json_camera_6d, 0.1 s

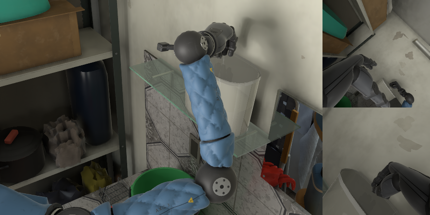R 155 -148 1026, 32 39 86, 44 -87 24, 0, tips 16 41 123, 24 52 125, 6 52 124, -13 51 121. L -442 -173 921, 98 8 -19, -20 59 -78, 96, tips 17 13 122, 29 -106 124, 6 -107 125, -18 -107 121. Camera 2237, 0 -83 -56
{"right": {"position": [0.155, -0.148, 1.026], "rotation": [-0.843, -0.302, 0.445, 0.436, -0.868, 0.237], "gripper": 0.000, "thumb": [0.016, 0.041, 0.123], "index": [0.024, 0.052, 0.125], "middle": [0.006, 0.052, 0.124], "ring": [-0.013, 0.051, 0.121]}, "left": {"position": [-0.442, -0.173, 0.921], "rotation": [-0.048, -0.800, -0.598, -0.196, 0.595, -0.780], "gripper": 0.096, "thumb": [0.017, 0.013, 0.122], "index": [0.029, -0.106, 0.124], "middle": [0.006, -0.107, 0.125], "ring": [-0.018, -0.107, 0.121]}}

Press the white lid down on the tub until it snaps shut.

{"right": {"position": [0.156, -0.139, 1.030], "rotation": [-0.843, -0.302, 0.445, 0.436, -0.868, 0.238], "gripper": 0.000, "thumb": [0.017, 0.043, 0.122], "index": [0.024, 0.050, 0.124], "middle": [0.006, 0.052, 0.124], "ring": [-0.013, 0.051, 0.121]}, "left": {"position": [-0.442, -0.173, 0.921], "rotation": [-0.049, -0.799, -0.599, -0.196, 0.596, -0.779], "gripper": 0.096, "thumb": [0.017, 0.013, 0.122], "index": [0.029, -0.106, 0.124], "middle": [0.006, -0.107, 0.125], "ring": [-0.018, -0.107, 0.121]}}
